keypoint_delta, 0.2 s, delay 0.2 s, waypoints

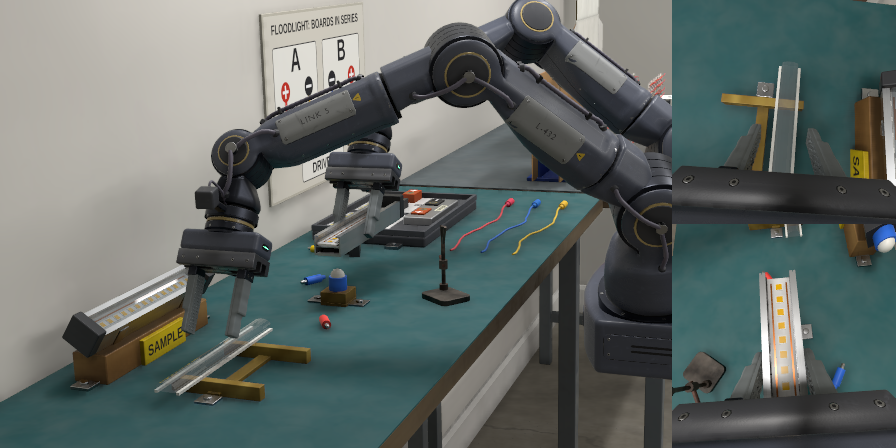R 12 403 1709, -21 85 -49, -92 0 39, 42. L -176 439 1355, -19 86 -46, -92 0 38, 52. Base. Camera 1409, -1 23 97, 100 4 0

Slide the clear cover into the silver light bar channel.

R500499500496500504506500499 L498534498500500500500500500 B501500500
